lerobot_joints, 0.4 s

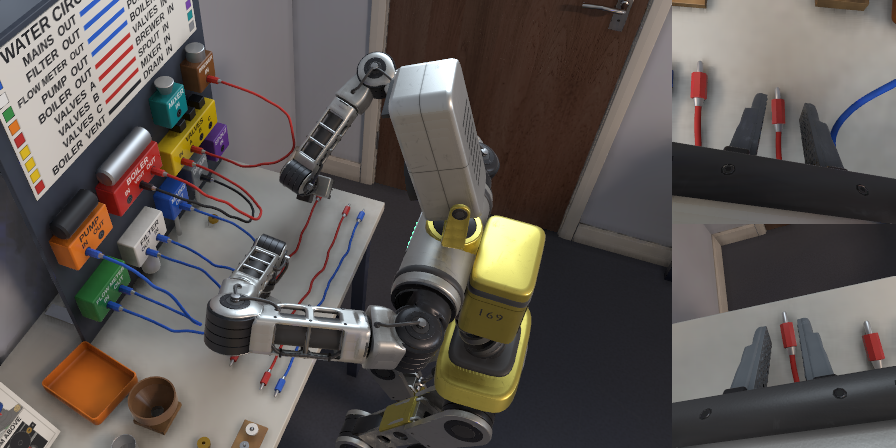R joints 108 30 -129 107 -96 96 -19, 413 -272 42, 1 -64 -77, -100 -1 0, 27. L joints 102 25 -120 110 -100 101 -18, 406 211 42, 13 63 -76, 98 -20 0, 33. Torso joints 348. Base. Camera -33 853 1265, 22 -63 -75, -94 -35 2
{"right_j1.pos": 108.4, "right_j2.pos": 30.4, "right_j3.pos": -129.1, "right_j4.pos": 107.1, "right_j5.pos": -95.7, "right_j6.pos": 95.6, "right_j7.pos": -18.6, "right_grip.pos": 24, "left_j1.pos": 102.2, "left_j2.pos": 24.8, "left_j3.pos": -119.9, "left_j4.pos": 110.0, "left_j5.pos": -100.2, "left_j6.pos": 101.3, "left_j7.pos": -18.1, "left_grip.pos": 30, "t1.pos": 348.2, "forward.pos": 0.0, "left.pos": 0.0, "turn_left.pos": 0.0}

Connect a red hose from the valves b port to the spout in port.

{"right_j1.pos": 105.2, "right_j2.pos": 29.5, "right_j3.pos": -130.0, "right_j4.pos": 105.7, "right_j5.pos": -97.7, "right_j6.pos": 93.7, "right_j7.pos": -17.3, "right_grip.pos": 24, "left_j1.pos": 99.3, "left_j2.pos": 23.9, "left_j3.pos": -121.4, "left_j4.pos": 108.7, "left_j5.pos": -102.6, "left_j6.pos": 99.5, "left_j7.pos": -17.0, "left_grip.pos": 30, "t1.pos": 348.2, "forward.pos": 0.2, "left.pos": 0.0, "turn_left.pos": 0.0}
